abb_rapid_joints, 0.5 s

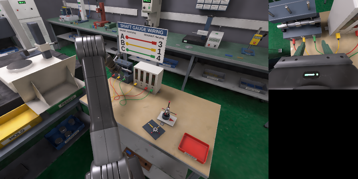R joints 3 55 64 -40 42 78, 775 -187 136, 38 -45 -81, -81 -59 -5, 59. Torso joints 479. Base. Camera -86 -27 681, 73 -24 -64, -31 -95 0
MoveAbsJ [3.2,54.6,64.4,-40.3,41.9,77.8], vmax, fine, tool0;
g_MoveTo 58.7;
Set_torso [479.5];
Set_base [0.0,0.0,0.0];

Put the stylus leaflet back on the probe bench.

MoveAbsJ [-5.5,47.7,66.5,-39.7,45.5,86.0], vmax, fine, tool0;
g_MoveTo 59.5;
Set_base [0.1,-0.1,0.0];
